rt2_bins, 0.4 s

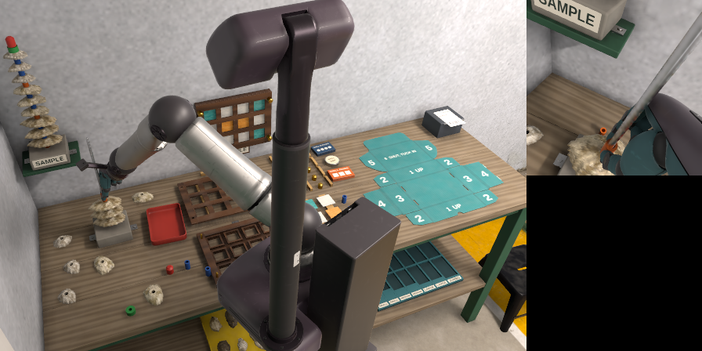R 708 177 171, 11 29 -95, 94 -35 0, 3, tips 15 33 124, 16 58 126, 6 45 62, -10 43 56, -22 42 51. Base. Camera -425 540 1152, 57 -52 -64, -67 -74 1

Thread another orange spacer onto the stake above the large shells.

0 128 128 128 128 128 128 255 128 126 129 128 131 130 128 128 128 128 128 128 128 128 128 128 128 128
